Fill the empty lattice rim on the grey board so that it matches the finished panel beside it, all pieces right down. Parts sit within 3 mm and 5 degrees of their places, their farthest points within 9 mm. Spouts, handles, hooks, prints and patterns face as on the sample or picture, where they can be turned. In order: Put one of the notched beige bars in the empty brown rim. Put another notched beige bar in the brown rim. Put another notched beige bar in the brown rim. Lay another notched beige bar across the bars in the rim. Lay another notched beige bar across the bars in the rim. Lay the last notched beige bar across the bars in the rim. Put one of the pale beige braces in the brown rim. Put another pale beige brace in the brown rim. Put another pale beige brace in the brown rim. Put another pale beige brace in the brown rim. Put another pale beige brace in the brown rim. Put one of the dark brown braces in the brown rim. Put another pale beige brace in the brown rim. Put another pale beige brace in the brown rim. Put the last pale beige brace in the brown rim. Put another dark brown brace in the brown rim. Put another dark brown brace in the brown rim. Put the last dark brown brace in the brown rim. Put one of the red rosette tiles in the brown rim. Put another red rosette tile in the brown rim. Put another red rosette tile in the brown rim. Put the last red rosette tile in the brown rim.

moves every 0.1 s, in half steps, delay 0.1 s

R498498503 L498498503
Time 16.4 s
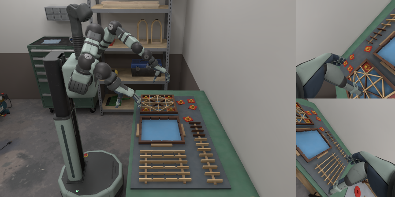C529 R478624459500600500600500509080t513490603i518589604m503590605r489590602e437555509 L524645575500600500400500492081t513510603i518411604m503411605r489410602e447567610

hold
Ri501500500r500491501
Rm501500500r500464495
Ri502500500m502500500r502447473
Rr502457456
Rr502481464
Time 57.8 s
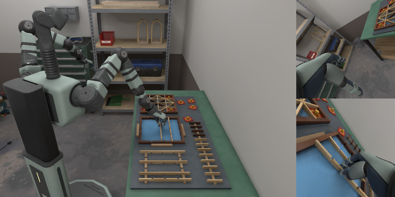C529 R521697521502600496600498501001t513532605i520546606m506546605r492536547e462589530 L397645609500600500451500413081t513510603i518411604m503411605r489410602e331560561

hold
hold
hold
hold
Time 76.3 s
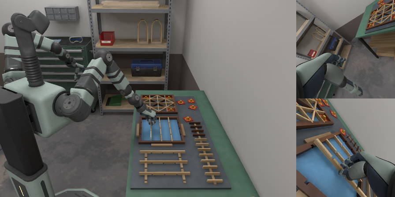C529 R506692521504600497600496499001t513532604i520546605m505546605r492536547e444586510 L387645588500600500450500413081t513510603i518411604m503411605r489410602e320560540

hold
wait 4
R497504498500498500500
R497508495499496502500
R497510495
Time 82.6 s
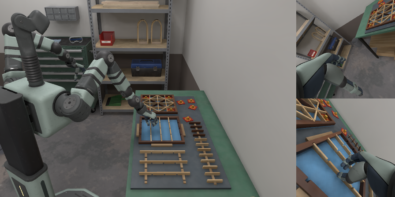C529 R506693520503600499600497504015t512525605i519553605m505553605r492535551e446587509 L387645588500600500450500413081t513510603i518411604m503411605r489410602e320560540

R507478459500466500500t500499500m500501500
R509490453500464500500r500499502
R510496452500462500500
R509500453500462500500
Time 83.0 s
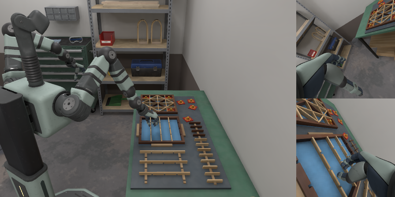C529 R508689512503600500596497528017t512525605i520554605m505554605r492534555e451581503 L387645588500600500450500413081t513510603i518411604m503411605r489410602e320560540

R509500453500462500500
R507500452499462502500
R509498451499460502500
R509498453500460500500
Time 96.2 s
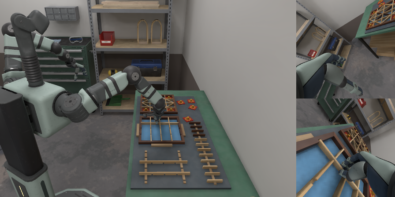C529 R515700534507600500496500600000t513531604i521544606m505544605r492536547e481599487 L387645588500600500450500413081t513510603i518411604m503411605r489410602e321560540

R498512499
hold
hold
R500508497t502521491i497492496m500491495
R500506497t501507498i499497499m500497499
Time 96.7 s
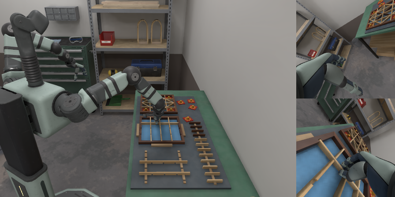C529 R515700534507600500496500600000t513531604i520544605m505543605r492536547e481600487 L387645588500600500450500413081t513510603i518411604m503411605r489410602e321560540

R500504497t500499500i501500500m499500500
Ri501501500m499501500
Ri500501500
R498498496t500500499i500501500m500501500
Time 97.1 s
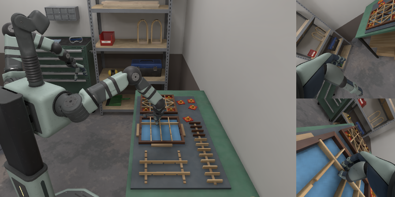C529 R515701534506600500496500600003t513528604i521545606m505545605r492536547e481600487 L387645588500600500450500413081t513510603i518411604m503411605r489410602e321560540

Rt500498500i500504500m500503500
R498496499t500494500i500510500m500509500r500499502
R498484499i500512499r500499504
R498472499t500497500i499508500r500499504
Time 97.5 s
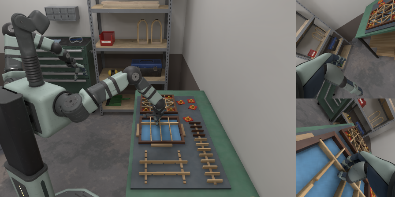C529 R515700533506600500496500600013t513525604i521551605m505550605r492536548e481599487 L387645588500600500450500413081t513510603i518411604m503411605r489410602e320560540

R497464495t500501500i499501500r500499505
R496458486r500499504
R498460455499500502500i500498500r500499504
R498470422
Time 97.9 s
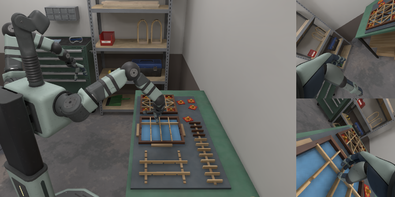C529 R515693531507600500496500600017t513524604i520555605m505554606r492534554e479594486 L387645588500600500450500413081t513510603i518411604m503411605r489410602e320560540

R500482398500500503500
R499492389500502503500
R500498388500502503500
R499500389500500503500
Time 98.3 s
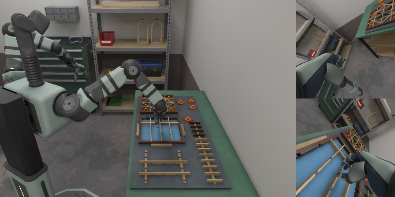C529 R515689509505600500498500600016t513525604i520554605m505554606r492534556e481588476 L387645588500600500450500413081t513510603i518411604m503411605r489410602e320560540

R499500389500500503500
R499500386
R499498389500502503500
R497498388499502504500
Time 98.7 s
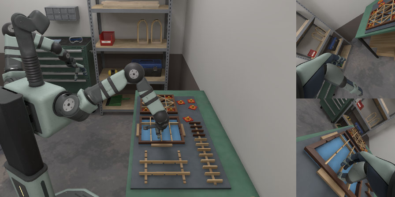C529 R516690486503600500498500600016t513525604i520554605m505554606r492534556e485587463 L387645588500600500450500413081t513510603i518411604m503411605r489410602e320560540

R497500388
R499500389499500502500
R498504396500500503500
R497510413500500503500
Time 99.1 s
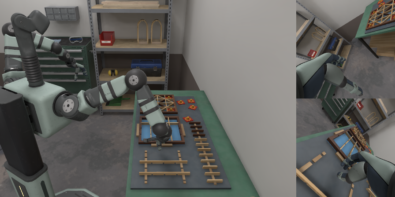C529 R516690459501600500499500600016t513525604i520554605m505554606r492534556e488590447 L387645588500600500450500413081t513510603i518411604m503411605r489410602e321560540

R499516438499500502500
R497518465
R498516483
R498510493
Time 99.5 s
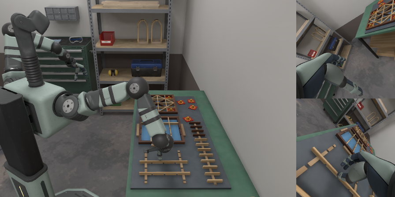C529 R517693450500600500499500600016t513525604i520554605m505554606r492534556e490594442 L387645588500600500450500413081t513510603i518411604m503411605r489410602e321560540

R498504499
hold
hold
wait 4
R497508500
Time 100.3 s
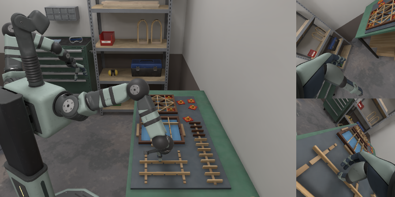C529 R517695450500600500499500600016t513525604i520554605m505554606r492534556e490595441 L387645588500600500450500413081t513510603i518411604m503411605r489410602e321560540

R497518500
R497520500
R497518500t500501500i500498500m500498500
R497514498t500502499m500498499
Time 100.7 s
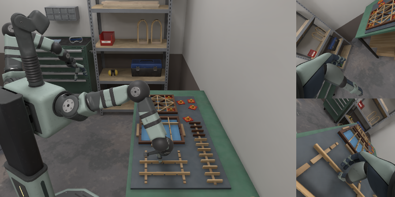C529 R517698450500600500499500600016t513525604i520554605m505554606r492534556e491598440 L387645588500600500450500413081t513510603i518411604m503411605r489410602e321560540

R498508499t501507498i499497499m500496498r500500498
R497504500t500499500i500499500m501500500r500499500
Rt500503500i500498500m500498500r500500499
Rt500506498i500496499m500496499r500500498
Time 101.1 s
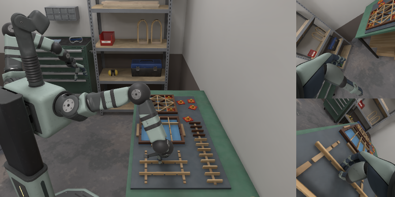C529 R517700450500600500499500600010t513529603i519552605m505551604r492534555e491599440 L387645588500600500450500413081t513510603i518411604m503411605r489410602e321560540

Rt500498501i500499500m500500501r500500501
Rt500499502i500498501m500498501
Rt500499502i500497501m500497501
Rt500504500i500495500m500495500
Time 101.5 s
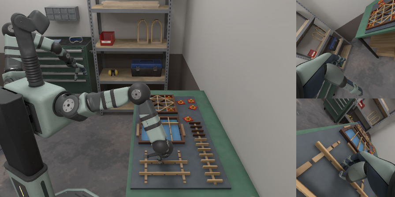C529 R517700450500600500499500600008t513528605i520549606m505549605r492533555e491599440 L387645588500600500450500413081t513510603i518411604m503411605r489410602e321560540

Rt500506500i500494500m500494500
Rt500503500m500496500
Rt500506498i499497498m500498498r500500499
Rt501512495i498495497m500496496r500500498
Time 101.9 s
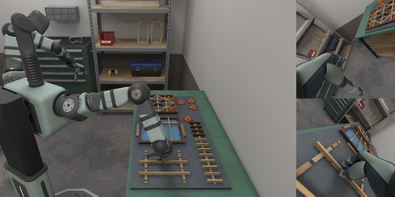C529 R517700450500600500499500600003t513530605i520546607m505546606r492533556e491599440 L387645588500600500450500413081t513510603i518411604m503411605r489410602e321560540

R498496499t502516494i498494497m499494496r500500497
R498488499t502514495i499493497
R497478500i499492497m499493497r500500498
R497472500r500500498
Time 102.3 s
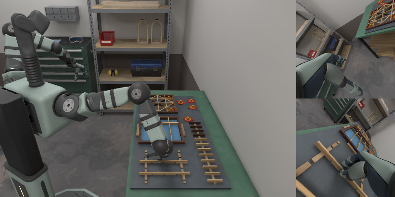C529 R517699450500600500499500600001t513532604i520546606m505546605r492533553e491598440 L387645588500600500450500413081t513510603i518411604m503411605r489410602e321560540

R498468506t501514495r500500498
R496462527
R498458554503502500500r500500498
R498468583
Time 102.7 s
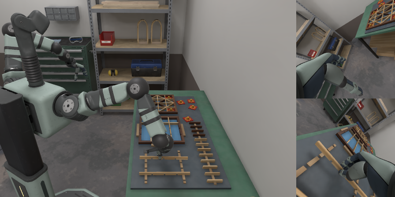C529 R517693453500600500499500600001t513532604i520545606m505546605r492533551e490594443 L387645588500600500450500413081t513510603i518411604m503411605r489410602e321560540

R497482603501500498500
R497492610501500498500r500501498
R497498610
R498498608501500498500
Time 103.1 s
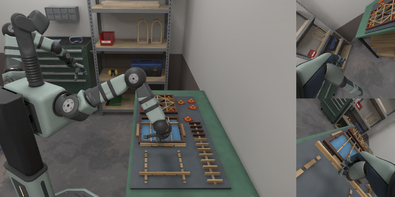C529 R516689473500600501499499600001t513532604i520545606m505546605r492534549e487588455 L387645588500600500450500413081t513510603i518411604m503411605r489410602e321560540

R498498608502500497500
R497496610t502514495r500501499
R495498609
R496502602503500500500
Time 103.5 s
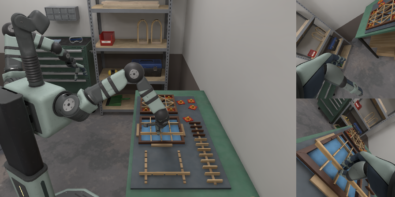C529 R516689497502600502499498600001t513532604i520545606m505546605r492535548e484587466 L387645588500600500450500413081t513510603i518411604m503411605r489410602e321560540

R497506587504500498500
R498508560
R498510537
R499512517
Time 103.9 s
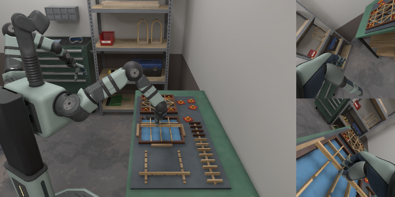C529 R515690516502600503499497600001t513532604i520545606m505546605r492535547e483590475 L387645588500600500450500413081t513510603i518411604m503411605r489410602e320560540

R498508506
R498504499
hold
hold
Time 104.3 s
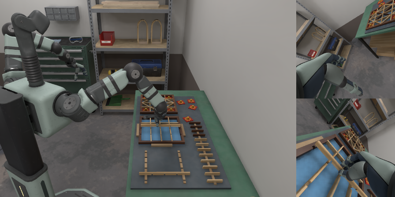C529 R515693518502600504499496600001t513532604i520545606m505546605r492535547e483592476 L387645588500600500450500413081t513510603i518411604m503411605r489410602e320560540

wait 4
R496502499498500499500i498491497r500501500
R496504499496500499500
R497506500
R497506500
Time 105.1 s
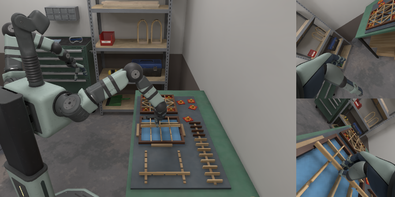C529 R515693518502600502499498600001t513532604i520545606m505546605r492536547e483592477 L387645588500600500450500413081t513510603i518411604m503411605r489410602e320560540

R498508499
R498508499
R498510499
R497510498
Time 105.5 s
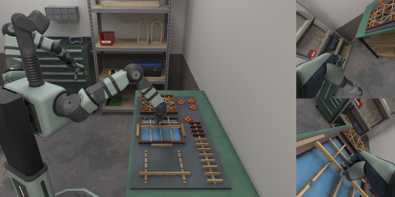C529 R515695518502600502499498600001t513532604i520545606m505546605r492536547e484594478 L387645588500600500450500413081t513510603i518411604m503411605r489410602e320560540

hold
hold
hold
hold
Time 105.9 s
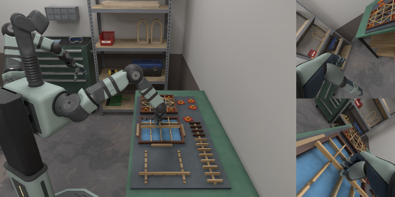C529 R515696518503600502499498600001t512532604i520545606m505545605r492536547e484594478 L387645588500600500450500413081t513510603i518411604m503411605r489410602e321560540

R498508496
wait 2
R498504496
R498502496
R500500497t503514495i497491496
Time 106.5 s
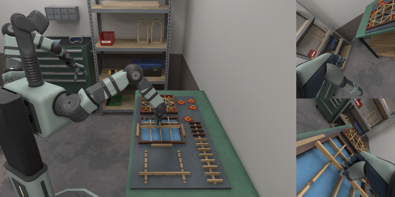C529 R515696518502600502499498600001t512532604i520545606m505545605r492536547e484594478 L387645588500600500450500413081t513510603i518411604m503411605r489410602e321560540

R498496499
R497496498503500500500
R497496498506502499500
R497494498506504499500
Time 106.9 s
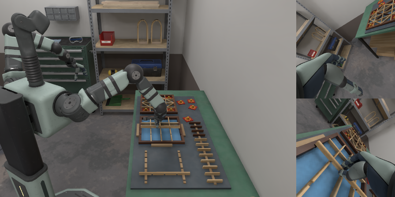C529 R515695518502600503499497600001t513531604i519545606m505545605r492536547e484593477 L387645588500600500450500413081t513510603i518411604m503411605r489410602e321560540

R497494498506504499500
hold
hold
hold
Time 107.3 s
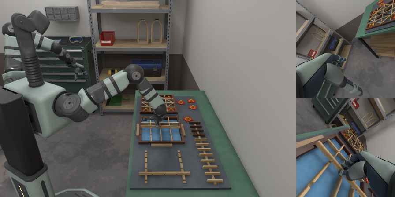C529 R515695518503600506501494600001t513531604i519545606m505545605r492536547e484593476 L387645588500600500450500413081t513510603i518411604m503411605r489410602e320560540

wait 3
R498498499500496500500
R498498499499492502500
hold
R497498500500498500500
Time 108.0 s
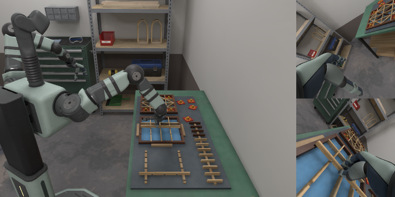C529 R515695518502600506499494600001t513531604i519545606m505545605r492536547e484594476 L387645588500600500450500413081t513510603i518411604m503411605r489410602e320560540

Rt502514495i499491496m500495498
hold
hold
hold
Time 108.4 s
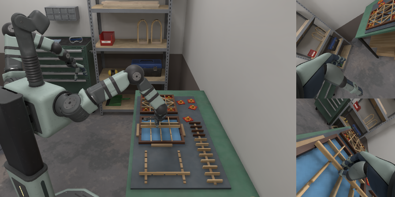C529 R515695518502600506498494600001t513532604i520545605m505546605r492536547e484594476 L387645588500600500450500413081t513510603i518411604m503411605r489410602e320560540

hold
hold
R498496499t503520491i497488494m500491495
R498496499500502497500t503523490i496487494m500489495
R497496498501504496500t503524489i496486493m499489494
